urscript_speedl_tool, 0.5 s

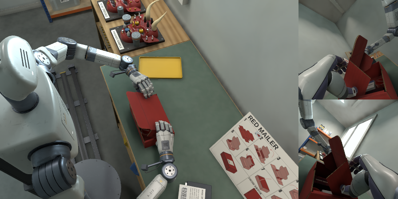R 44 1052 493, -13 60 79, -1 -79 61, 46, tips 14 17 125, 21 79 126, 4 78 125, -13 77 122, -28 80 109. L -25 1054 687, 39 61 -69, -38 79 48, 53, tips 16 -12 124, 21 -79 125, 4 -80 125, -13 -80 122, -27 -82 109. Camera 1181, 0 84 54, 100 0 0

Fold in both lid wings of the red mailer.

speedl(in_tool([0.009, -0.028, -0.004, 0.50, 0.34, 0.14]), a=5) # right
rq_move(105) # right
set_thumb([0.001, -0.005, 0.000]) # right
set_index([-0.001, 0.008, 0.000]) # right
set_middle([0.000, 0.006, 0.000]) # right
set_ring([0.000, 0.006, 0.000]) # right
set_little([0.000, 0.009, 0.000]) # right
speedl(in_tool([0.008, 0.028, -0.005, -0.51, 0.34, -0.13]), a=5) # left
rq_move(104) # left
set_thumb([-0.002, 0.004, 0.000]) # left
set_index([0.001, -0.008, 0.001]) # left
set_middle([0.000, -0.004, 0.000]) # left
set_ring([0.000, -0.005, 0.000]) # left
set_little([0.000, -0.003, 0.000]) # left
